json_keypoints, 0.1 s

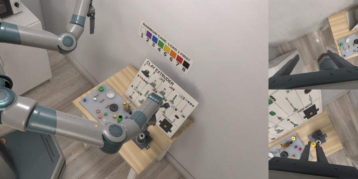R 701 -399 132, -1 0 -100, -42 -91 0, 23. L 675 308 310, 0 0 -100, 0 -100 0, 128. Base. Camera 146 -857 1434, 39 44 -81, 85 -51 13
{"right": {"points": [701.7, -399.8, 252.0, 710.1, -379.9, 132.1, 691.9, -418.9, 132.0]}, "left": {"points": [675.5, 307.3, 430.4, 675.3, 233.5, 310.2, 675.3, 381.5, 310.5]}, "base": [0.0, 0.0, 0.000]}

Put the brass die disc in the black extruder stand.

{"right": {"points": [694.0, -428.3, 221.4, 701.3, -411.7, 101.3, 687.2, -446.0, 101.4]}, "left": {"points": [675.5, 307.7, 430.2, 675.4, 233.8, 310.1, 675.4, 381.8, 310.2]}}
